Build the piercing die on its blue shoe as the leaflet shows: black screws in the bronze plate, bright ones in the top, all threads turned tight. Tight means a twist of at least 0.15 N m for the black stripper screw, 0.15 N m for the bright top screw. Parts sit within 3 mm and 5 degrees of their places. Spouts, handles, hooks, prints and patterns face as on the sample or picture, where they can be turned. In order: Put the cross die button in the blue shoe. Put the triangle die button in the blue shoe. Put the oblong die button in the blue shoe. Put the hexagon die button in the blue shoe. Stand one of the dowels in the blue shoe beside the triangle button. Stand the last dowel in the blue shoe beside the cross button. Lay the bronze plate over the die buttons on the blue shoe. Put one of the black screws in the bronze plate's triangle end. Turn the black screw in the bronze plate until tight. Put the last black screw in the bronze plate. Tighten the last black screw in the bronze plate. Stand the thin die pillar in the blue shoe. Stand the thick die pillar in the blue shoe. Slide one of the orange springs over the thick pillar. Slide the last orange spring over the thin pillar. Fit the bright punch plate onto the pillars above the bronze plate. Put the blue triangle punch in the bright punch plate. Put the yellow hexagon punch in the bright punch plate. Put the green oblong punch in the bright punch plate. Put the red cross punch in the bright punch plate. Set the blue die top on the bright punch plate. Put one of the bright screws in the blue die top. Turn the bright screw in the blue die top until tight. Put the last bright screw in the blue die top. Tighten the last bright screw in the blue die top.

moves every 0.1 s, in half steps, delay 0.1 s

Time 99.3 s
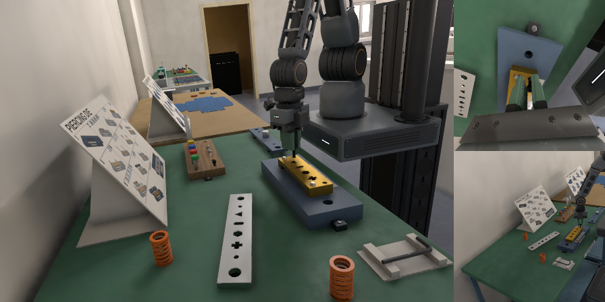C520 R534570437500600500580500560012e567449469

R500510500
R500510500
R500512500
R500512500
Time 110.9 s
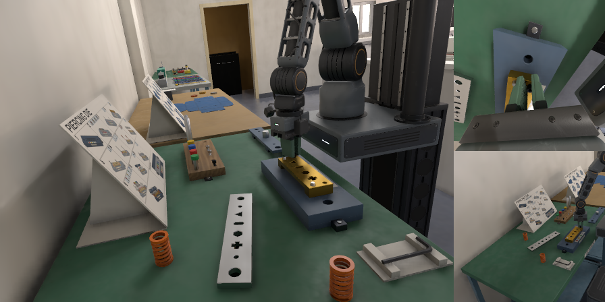C520 R534575437500600500581500558012e563451466

R510500502500614500500
R508500500500618500500
R509500497500618500500
R509500494500618500500
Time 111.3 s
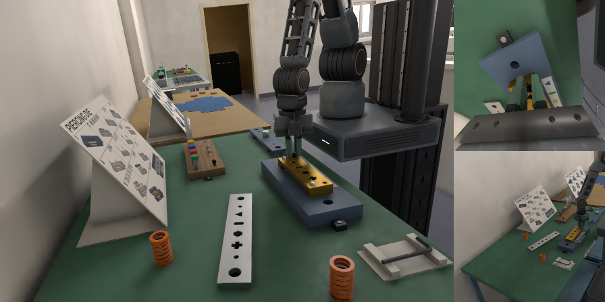C520 R536575437500600500599500485012e564451466

R507500493500618500500
R506500492500620500500
R504500490500620500500
R502500490500618500500
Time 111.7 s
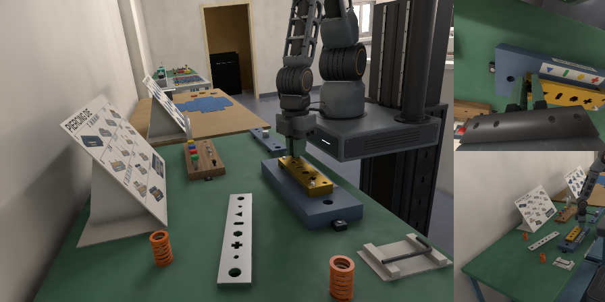C520 R537575436500600501551501414012e565451465

R500500489500618500500
R497500489500618500500
R496500490500618500500
R494500491500618500500
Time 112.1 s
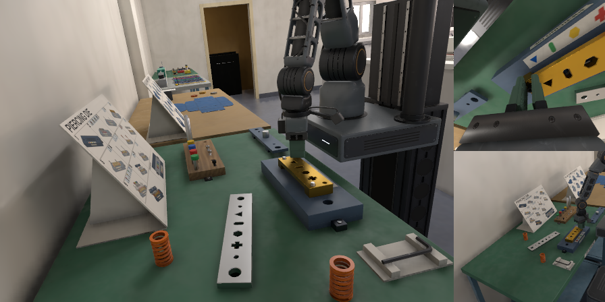C520 R537575434500600501455501410012e564451464

R493500493500618500500
R490500496500618500500
R489500497500618500500
R490500498500610500510
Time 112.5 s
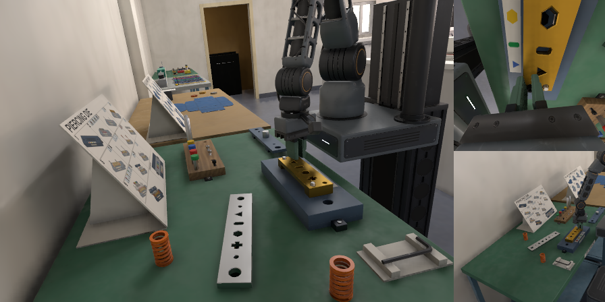C520 R536575432500600500406500467012e564452464

R493500499500570500505
R497500500
R500500500500504500500
R501500501500492500500
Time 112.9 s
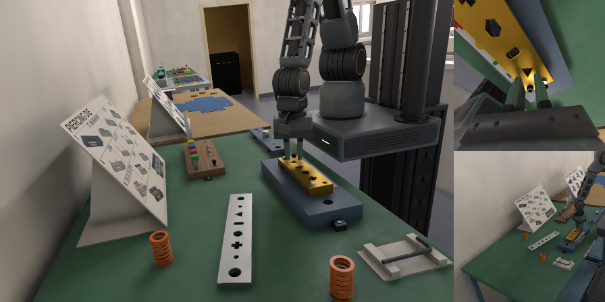C520 R535575432500600500402500519017e563452463

R504500501500450500500
R508500500500406500500
R510500502500386500500
R510500504500382500500
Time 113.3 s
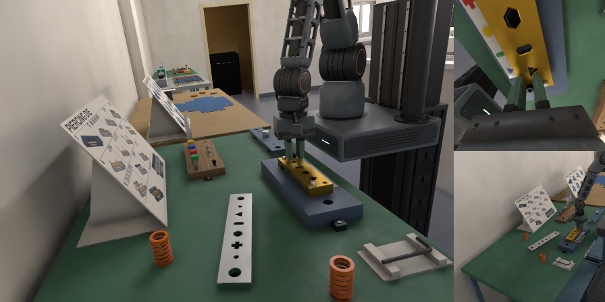C520 R535575432500600500401500484017e564452463

R507498507500380500500
R507498507500380500500
R506500509500382500500
R501500510500384500500
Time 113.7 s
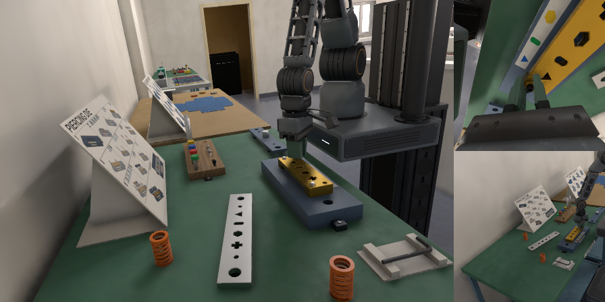C520 R537575433500600500450500413017e565451464

R500500511500382500500
R498500510500382500500
R497500508500382500500
R494500508500382500500
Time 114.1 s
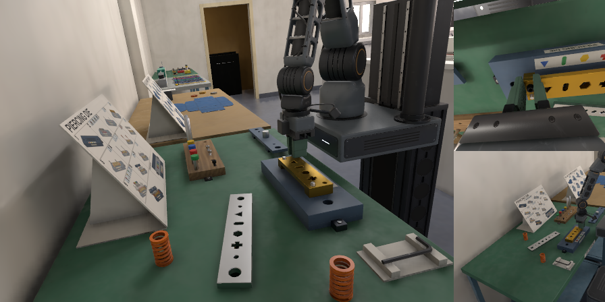C520 R537575436500600500535500406017e565451465

R493500507500382500500
R491500506500380500500
R490500504500380500500
R490500501500382500500
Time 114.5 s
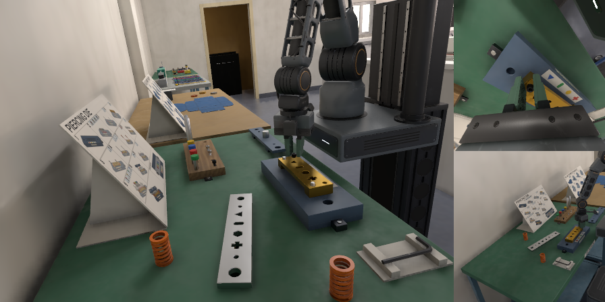C520 R536575437500600500595500468017e564451466

R490500498501382501500
R490500496501390501500
R494500497500430500500
hold
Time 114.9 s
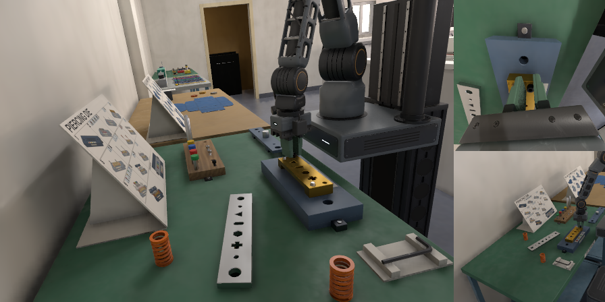C520 R534575437500600500586500551017e563451466

hold
hold
R500500500500500500483
hold
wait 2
